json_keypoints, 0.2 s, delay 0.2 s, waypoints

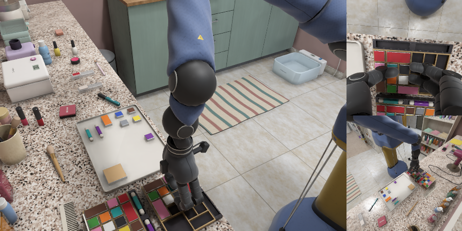R 648 -375 22, -1 -1 -100, 24 97 -2, 22, tips 0 -24 159, 15 21 160, -15 21 160. Base. Camera 967 -55 667, -53 -56 -64, -73 68 0
{"arm": {"points": [649.4, -373.1, 142.0, 643.4, -395.4, 22.3, 653.4, -354.4, 21.6], "thumb": [0.0, -24.1, 158.7], "index": [15.2, 20.6, 160.0], "middle": [-15.2, 20.5, 160.2]}, "base": [0.0, 0.0, 0.000]}

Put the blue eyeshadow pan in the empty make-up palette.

{"arm": {"points": [631.1, -458.4, 174.1, 624.9, -482.1, 54.4, 635.5, -438.2, 53.7], "thumb": [0.0, -24.5, 158.7], "index": [15.2, 22.6, 160.0], "middle": [-15.2, 22.5, 160.3]}, "base": [0.1, 0.7, 0.000]}
